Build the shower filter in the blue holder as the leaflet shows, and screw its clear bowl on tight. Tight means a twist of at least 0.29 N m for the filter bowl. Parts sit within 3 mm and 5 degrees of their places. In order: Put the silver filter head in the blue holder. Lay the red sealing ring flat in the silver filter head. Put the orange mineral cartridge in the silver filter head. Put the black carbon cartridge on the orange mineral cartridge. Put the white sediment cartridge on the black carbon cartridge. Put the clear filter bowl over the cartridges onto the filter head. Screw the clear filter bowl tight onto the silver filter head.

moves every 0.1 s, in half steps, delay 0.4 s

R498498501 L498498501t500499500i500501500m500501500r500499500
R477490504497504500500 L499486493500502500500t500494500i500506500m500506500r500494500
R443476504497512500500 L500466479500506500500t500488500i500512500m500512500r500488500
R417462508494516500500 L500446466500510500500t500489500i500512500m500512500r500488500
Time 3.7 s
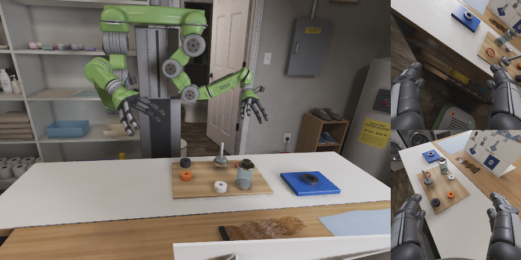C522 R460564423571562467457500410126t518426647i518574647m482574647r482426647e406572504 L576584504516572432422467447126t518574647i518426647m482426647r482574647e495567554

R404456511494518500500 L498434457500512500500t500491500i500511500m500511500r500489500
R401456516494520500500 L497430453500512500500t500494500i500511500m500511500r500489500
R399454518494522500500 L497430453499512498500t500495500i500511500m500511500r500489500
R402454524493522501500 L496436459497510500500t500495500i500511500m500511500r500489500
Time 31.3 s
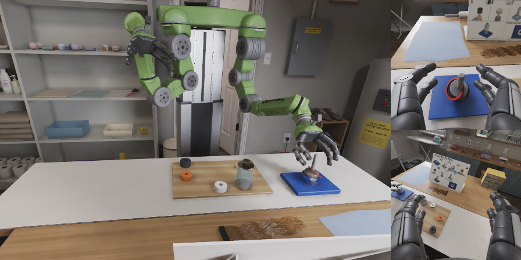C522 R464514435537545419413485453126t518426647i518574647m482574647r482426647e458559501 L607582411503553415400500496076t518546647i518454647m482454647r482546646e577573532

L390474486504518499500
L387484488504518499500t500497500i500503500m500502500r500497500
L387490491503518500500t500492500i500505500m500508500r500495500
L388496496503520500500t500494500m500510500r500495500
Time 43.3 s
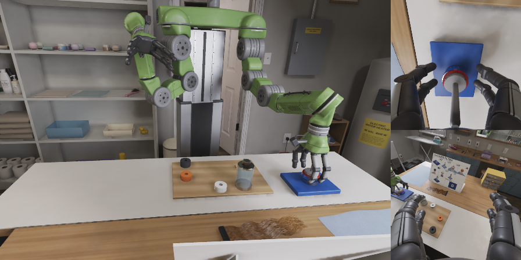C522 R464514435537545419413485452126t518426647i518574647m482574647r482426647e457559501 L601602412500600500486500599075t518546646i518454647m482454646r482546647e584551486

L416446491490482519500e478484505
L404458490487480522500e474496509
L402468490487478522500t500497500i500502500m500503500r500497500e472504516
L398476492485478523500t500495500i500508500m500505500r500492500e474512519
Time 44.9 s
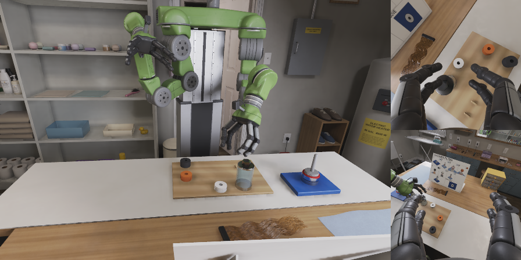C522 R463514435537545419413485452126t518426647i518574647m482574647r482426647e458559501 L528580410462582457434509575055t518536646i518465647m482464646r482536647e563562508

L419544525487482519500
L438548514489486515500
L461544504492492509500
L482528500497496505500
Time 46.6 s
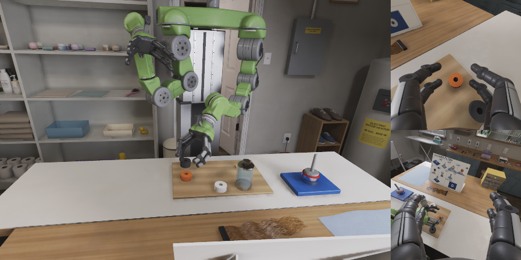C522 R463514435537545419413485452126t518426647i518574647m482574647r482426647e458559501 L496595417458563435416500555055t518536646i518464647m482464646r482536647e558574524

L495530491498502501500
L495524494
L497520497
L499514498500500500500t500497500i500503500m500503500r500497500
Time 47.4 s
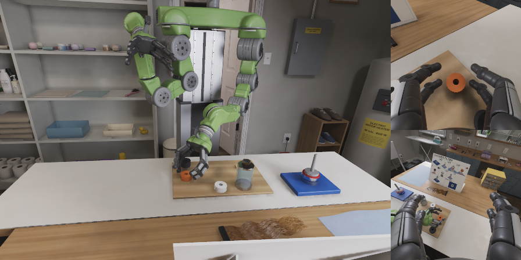C522 R464514435537545419413485453126t518426647i518574647m482574647r482426647e458559501 L493606413457563435417500555055t518536646i518464647m482464646r482536647e557575521

Lt500496500i500503500m500504500r500496500
Lt500497500i500505500m500507499r500493499
Lt500488496i500519493m500521493r500479493
L503496503t500483493i500527489m500528489r500472489
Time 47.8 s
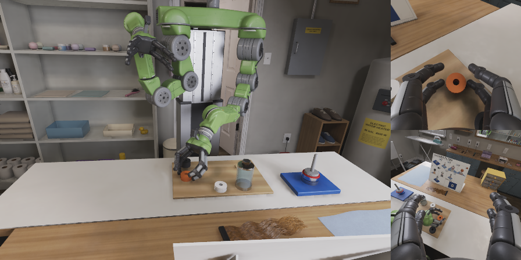C522 R463514435537545419413485452126t518426647i518574647m482574647r482426647e458559501 L493607413457563435416500555036t518527646i518475645m482473646r482527645e557575521

L507478502t500503502i500494502m500501501r500500501
L513456500500498500500m500500501
L533438493500494500500
L556428486500490500500t500504501r500498500
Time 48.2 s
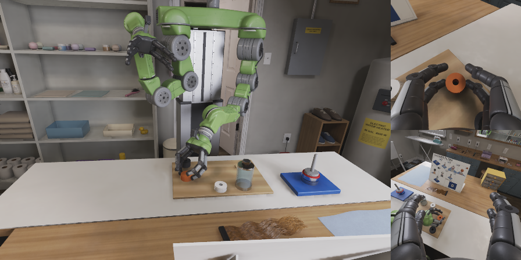C522 R463514435537545419413485453126t518426647i518574647m482574647r482426647e458559501 L493607413457563435416500555009t518516643i518490641m482475646r482525645e557575521

L577426482500488500500m500502500
L588432480500486500500r500497500
L595440479500484500500m500503500r500497500
L600446478500482500500r500497500
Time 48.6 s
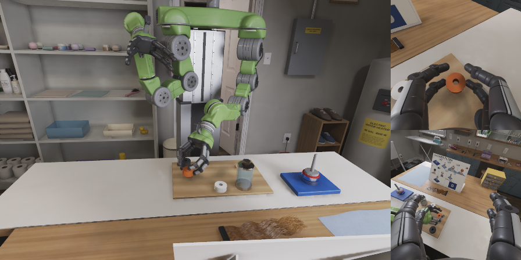C522 R463514435537545419413485452126t518426647i518574647m482574647r482426647e458559501 L498597412459563434415500552032t518525647i518477646m482473647r482527647e558573521

L602450478500482500500r500496499
L603454482500482500500
L605458487500482500500m500504499
L609462489502482499500r500496499
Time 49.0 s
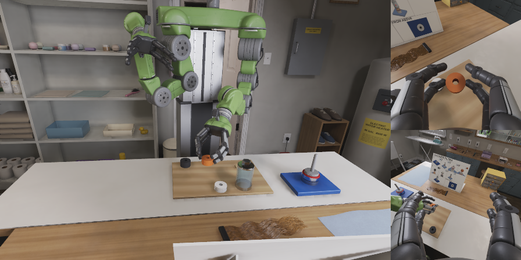C522 R464514435537545419413485452126t518426647i518574647m482574647r482426647e458559501 L517584407466563430410500543034t518525647i518475647m482473647r482527647e562570520

L610466493500482497500
L611472497499482498500m500505498
L612480504500482500500
L613484509500482500500
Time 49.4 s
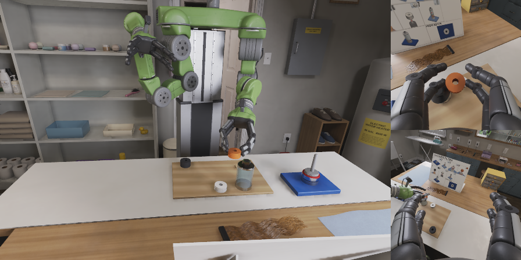C522 R463514435537545419413485452126t518426647i518574647m482574647r482426647e458559501 L539575403475563426405499532034t518525647i518475647m482473647r482526647e567568519

L612490514500482500500r500495499
L612496517500480500500m500505499r500495498
L612502520499480498500
L610506521500482497500r500495498
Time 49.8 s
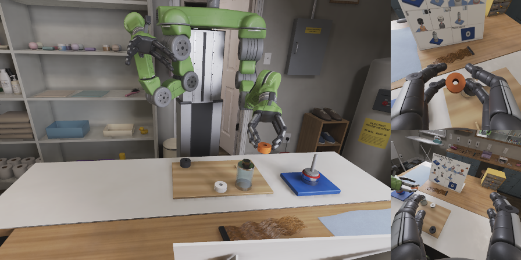C522 R464514435537545419413485452126t518426647i518574647m482574647r482426647e458559501 L562570403484563424402499520034t518525647i518475647m482474647r482526647e572566519

L603510522502482499500m500506499
L592514521500484500500r500494499
L571520518499488498500
L549522514499492498500
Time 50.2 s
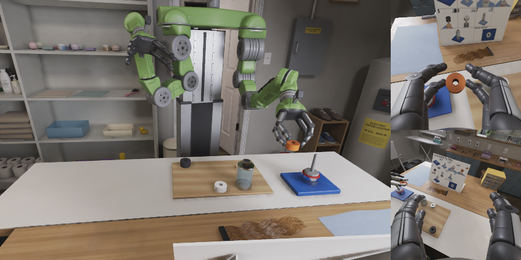C522 R464514435537545419413485452126t518426647i518574647m482574647r482426647e458559501 L586570406495563422400499507034t518525647i518475647m482474647r482526646e576567522

L523514509500494500500
Lm500507499
hold
hold
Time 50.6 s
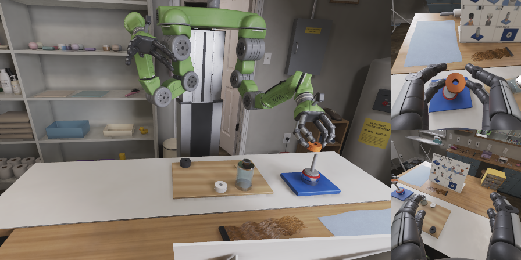C522 R464514435537545419413485452126t518426647i518574647m482574647r482426647e458559501 L604573410502563422400500497034t518525647i518475647m482474647r482526646e579568524

Lm500507498r500493499
L501500502
L501508502
L500518500500500497500
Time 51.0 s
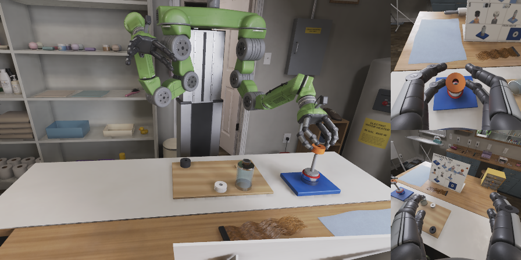C522 R464514435537545419413485452126t518426647i518574647m482574647r482426647e458559501 L606575411503563422400499495034t518525647i518475647m482474647r482526647e579568525

L498530501m500507498
L500538503r500492498
L500546503
L500550503
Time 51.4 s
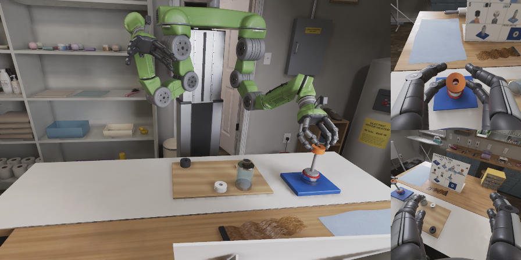C522 R464514435537545419413485452126t518426647i518574647m482574647r482426647e458559501 L606577410504563422400500495034t518525647i518475647m482474647r482526647e579569525

L500548503
L500544503r500492498
L500532503
L500524503t500503500i500497500m500505498r500494498
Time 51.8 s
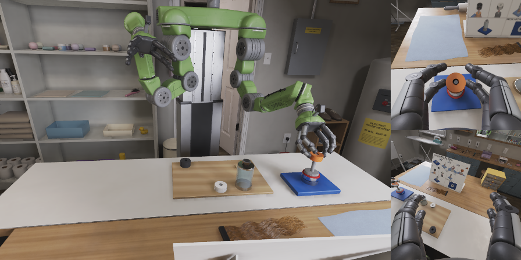C522 R464514435537545419413485452126t518426647i518574647m482574647r482426647e458559501 L605585410504563423400501495034t518525647i518475647m482474647r482526647e578572527

L500512503t500508500i500491500m500498499r500500499
Lt500513500i500486500m500491499r500508499
Lt500511500m500489499r500511499
Lm500490500r500511500
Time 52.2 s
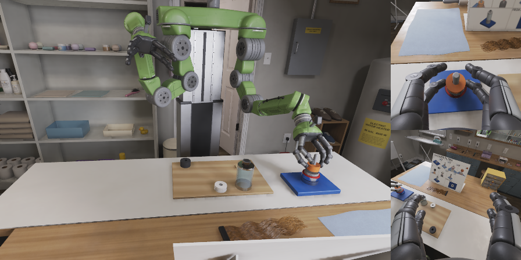C522 R464514435537545419413485452126t518426647i518574647m482574647r482426647e458559501 L605594411504563423400501495035t518526647i518475647m482474647r482526647e577574529

hold
Lm500497501r500504501
hold
hold
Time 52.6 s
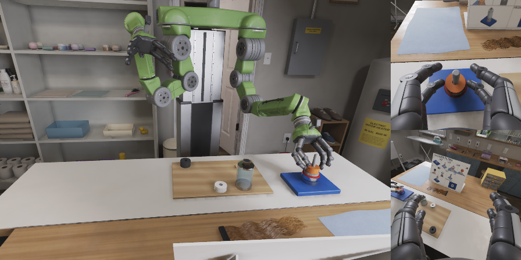C522 R464514435537545419413485453126t518426647i518574647m482574647r482426647e458559501 L605594411504563423400501495060t518538647i518462647m482464646r482535646e577574529

L501478502
L501454502
L496426501500502500500
L487410500500504500500
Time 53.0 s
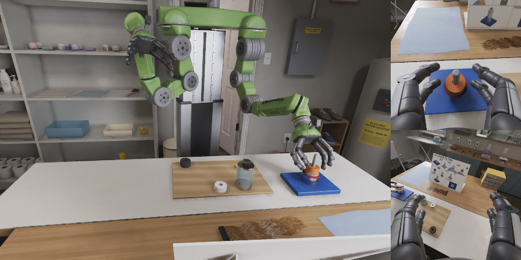C522 R464514435537545419413485452126t518426647i518574647m482574647r482426647e458559501 L605594411504563423400501495062t518539647i518461647m482461646r482539647e577574529

L460412503500508500500
L429426503501514502500
L406454504501518502500
L395476506501522502500
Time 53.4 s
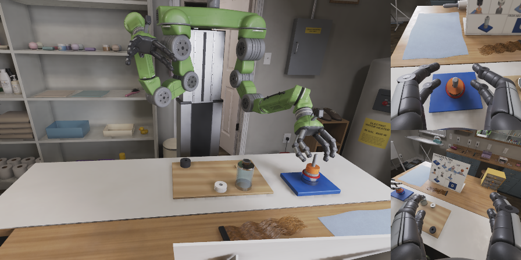C522 R464514435537545419413485453126t518426647i518574647m482574647r482426647e458559501 L604581410503563422400501496062t518539647i518461647m482461647r482539647e578570526

L389494508502522499500
L390502510502522499500t500497500i500503500m500503500r500497500
L390508513501522502500t500496500i500505500m500505500r500495500
L392510516501522502500t500489498i500516497m500516497r500484497e485508510
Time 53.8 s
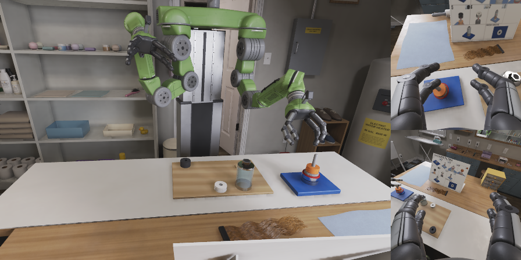C522 R464514435537545419413485453126t518426647i518574647m482574647r482426647e458559501 L583570411493563423401501510062t518539647i518461647m482461647r482539647e575567526

L392512521501522502500t500497500i500504500m500503500r500496500e485510510
L393514526501522502500t500502500i500497500m500497500r500502500e486508512
L393516531501524502500e487506516
Re501500502 L397518536500524500500e489510518
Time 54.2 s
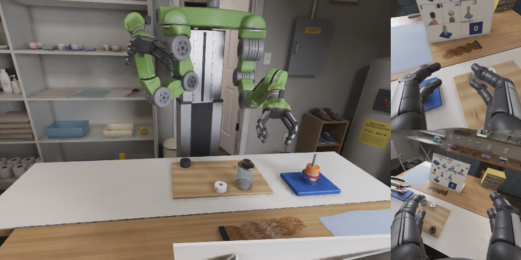C522 R464514435537545419413485453126t518426647i518574647m482574647r482426647e457559501 L563572413483564425403501523051t518534646i518467646m482467646r482534646e571567528

L400518541500522500500
L401522545501522502500
L403524549501522502500
L405526552501522502500
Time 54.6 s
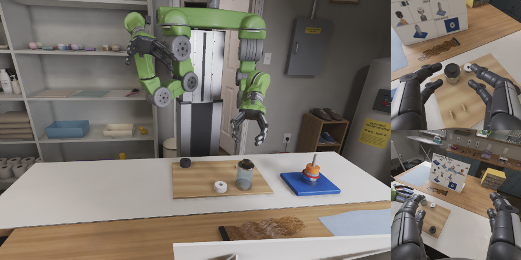C522 R464514435537545419413485452126t518426647i518574647m482574647r482426647e457559501 L540575419471565429408501538055t518536646i518465646m482465646r482535646e568569531

L406528554501522502500
L410532551501522502500
L414540547501520502500
L420546542501518502500
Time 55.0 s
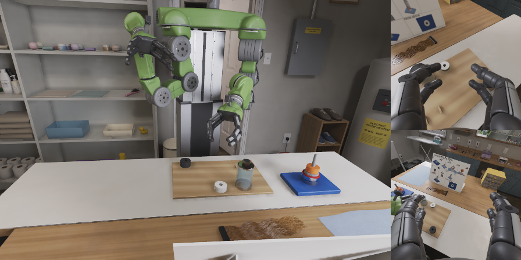C522 R464514435537545419413485453126t518426647i518574647m482574647r482426647e457559501 L519580429461566435414501552056t518536646i518464646m482464646r482535646e567571535

L438550526501514502500
L458544512501510502500
L480528504
L496510501
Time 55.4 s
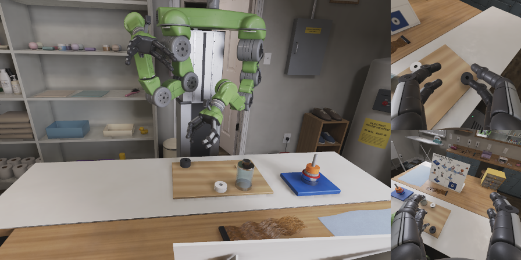C522 R464514435537545419413485453126t518426647i518574647m482574647r482426647e457559501 L500589438453566442422500563056t518536646i518464646m482464646r482535646e566573538

hold
hold
L497512497
L493526492
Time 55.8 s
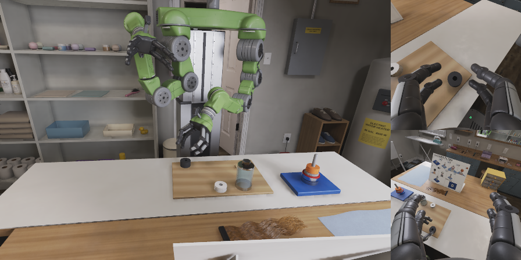C522 R463514435537545419413485453126t518426647i518574647m482574647r482426647e457559501 L494595439450566444425500566056t518536646i518464646m482464646r482535646e565574537

L492534488497502500500
L492534488
L493530492
L496524495
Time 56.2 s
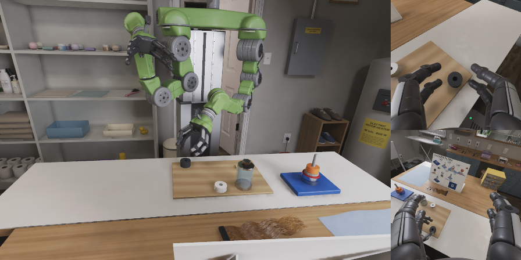C522 R464514435537545419413485453126t518426647i518574647m482574647r482426647e457559501 L493598438450566444425499566056t518536646i518464646m482464646r482535646e564575537

L497518497
L499514498t500497500i500503500m500502500r500498500
L498508501t500492500i500508500m500508500r500492500
L500502503500498500500t500498500i500503500m500503500r500497500
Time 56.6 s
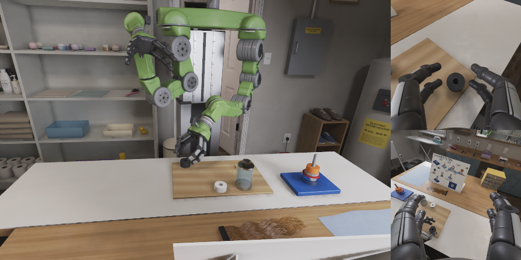C522 R463514435537545419413485453126t518426647i518574647m482574647r482426647e457559501 L491605436450566444426500567056t518536646i518464646m482464646r482535646e564576536

Lt500490498i500515497m500515497r500485497
Lt500497500i500503500m500502500r500497500
Lt500496501i500504501m500504501r500496501
L501498502t500497500i500504500m500506500r500494500
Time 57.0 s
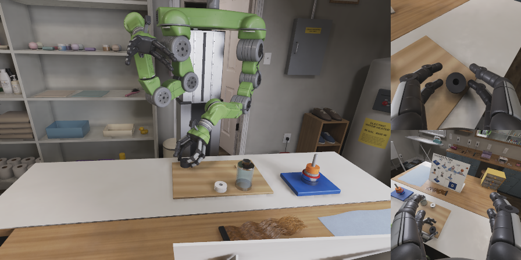C522 R463514435537545419413485453126t518426647i518574647m482574647r482426647e457559501 L491607436450566444425500567046t518531647i518469646m482469646r482531646e563576535

Lt500487496i500519494m500520494r500480494
L503496500t500481492i500528488m500529488r500471488
L507480499t500503501i500495501m500501500r500499500
L512458495500498500500t500510504r500500501
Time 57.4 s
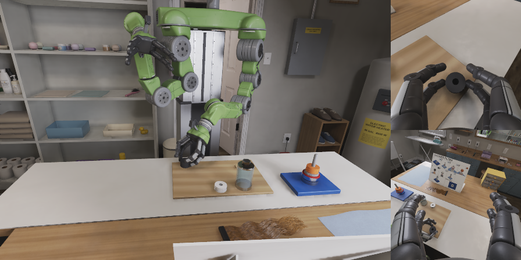C522 R463514435537545419413485452126t518426647i518574647m482574647r482426647e457559501 L491606436450566444425500566036t518526647i518474646m482473646r482527647e563576535

L528440487500494500500m500500502
L549432477501490502500i500492503
L566430467500486500500m500502500
L575434462500484500500m500503500
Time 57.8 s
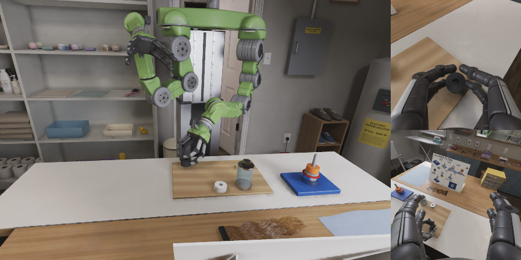C522 R463514435537545419413485452126t518426647i518574647m482574647r482426647e457559501 L493601435451566443425500566028t518523646i518479645m482473646r482527647e563576535

L582442461500482500500m500503499r500497499
L587446460500482500500m500503499
L590452460500480500500
L591456462499480498500m500504499r500497499
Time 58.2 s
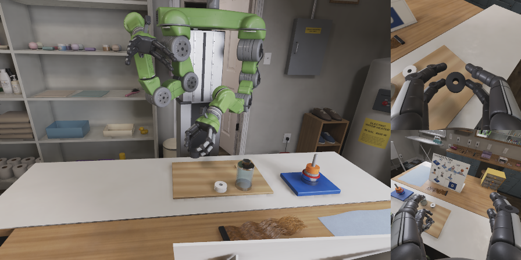C522 R463514435537545419413485452126t518426647i518574647m482574647r482426647e457559501 L505589428455566439419500559034t518525647i518475647m482473647r482527647e564572533

L592460463499480498500r500496499
L595460466499480498500
L599466471500480500500m500504499
L601470474500480500500
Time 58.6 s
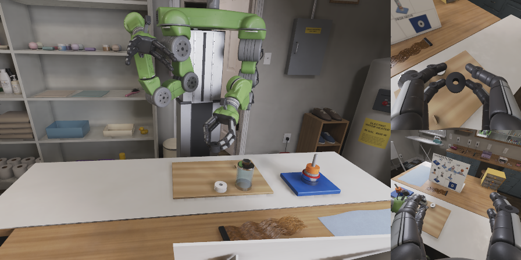C522 R464514435537545419413485452126t518426647i518574647m482574647r482426647e457559501 L526578419465566433411500546034t518525647i518475647m482473647r482527647e566569529

L604476480500480500500m500505499r500495499
L605480484499478498500
L604488490499478498500
L607492493499478498500
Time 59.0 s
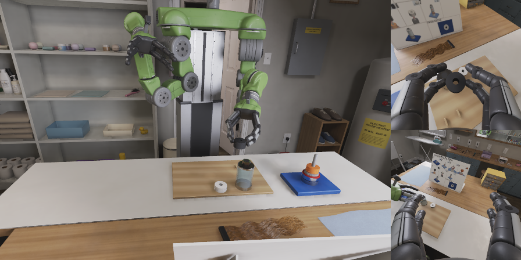C522 R464514435537545419413485452126t518426647i518574647m482574647r482426647e457559501 L544572413473566430406499535034t518525647i518475647m482474647r482527647e568566525

L608496497502480499500
L608498500502480499500m500505499r500494499
L606502501499478498500
L605506502499478498500m500506498
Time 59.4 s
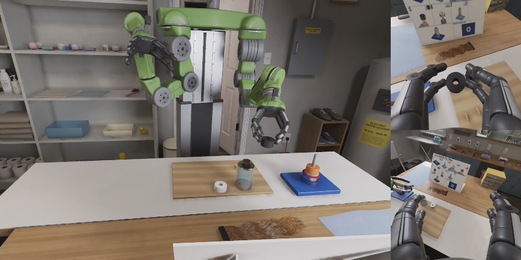C522 R464514435537545419413485452126t518426647i518574647m482574647r482426647e457559501 L567569409484565426402499521034t518525647i518475647m482474647r482527647e572565523

L599512505500480500500
L589514505500482500500r500494498
L568518505499486498500
L546520505499490498500r500493498
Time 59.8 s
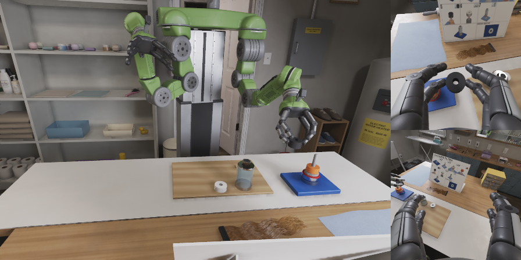C522 R464514435537545419413485452126t518426647i518574647m482574647r482426647e457559501 L590570409495566425400500506034t518525647i518475647m482474647r482526647e576564523

L522514505m500506499
hold
L500500503m500507499
hold
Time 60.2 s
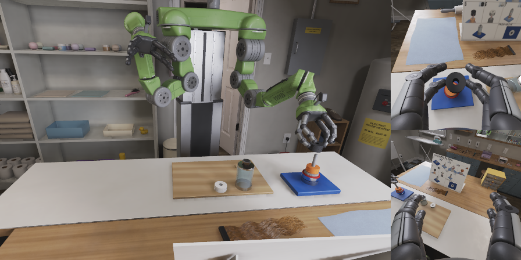C522 R464514435537545419413485452126t518426647i518574647m482574647r482426647e457559501 L605574410502566425400499496034t518525647i518475647m482474646r482526647e579565523

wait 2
L500508503r500493498
L498518504502500499500
L500532506m500508498r500492498
L498538504
